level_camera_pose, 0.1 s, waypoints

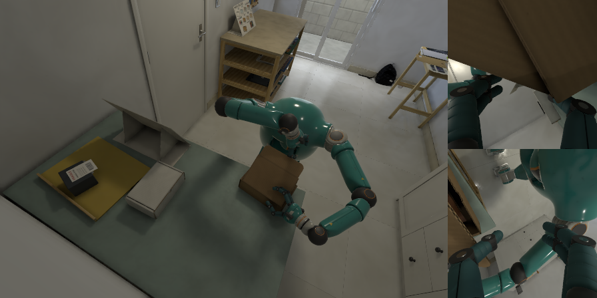R 409 727 652, 52 84 17, 54 -48 69, 65, tips 0 -41 145, 12 41 147, -12 41 147. L 284 849 467, -58 19 79, -32 84 -43, 66, tips 0 42 145, 12 -41 147, -12 -41 146. Base. Camera 1794, 5 75 66, 100 -7 0
R602682413552584517554452569065t500500500i500500500m500500500 L571712367442519579468584457066t500500500i500500500m500500500 B500500500

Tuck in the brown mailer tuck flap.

R602683413552583517554452569068t500496500i500499500 L570712368444519581467584458066i500499500
